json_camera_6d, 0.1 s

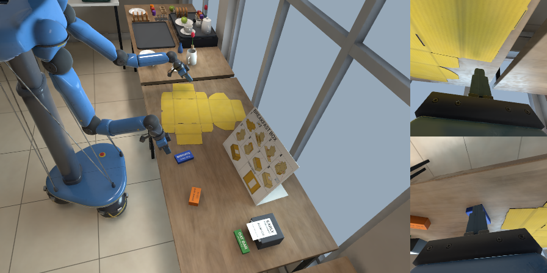R -198 79 1447, 26 66 71, -27 -66 70, 0. L -103 -398 1901, 51 51 69, -16 -74 66, 0. Base. Camera 1971, 9 -68 -73
{"right": {"position": [-0.198, 0.079, 1.447], "rotation": [-0.929, 0.370, -0.005, -0.266, -0.659, 0.704], "gripper": 0.000}, "left": {"position": [-0.103, -0.398, 1.901], "rotation": [-0.848, 0.441, 0.295, -0.156, -0.738, 0.656], "gripper": 0.000}, "base": [0.000, 0.000, 0.000]}

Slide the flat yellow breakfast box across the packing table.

{"right": {"position": [-0.159, 0.046, 1.482], "rotation": [-0.899, 0.424, 0.108, -0.238, -0.681, 0.693], "gripper": 0.000}, "left": {"position": [-0.067, -0.382, 1.880], "rotation": [-0.777, 0.492, 0.392, -0.131, -0.737, 0.664], "gripper": 0.000}, "base": [0.000, 0.000, 0.000]}
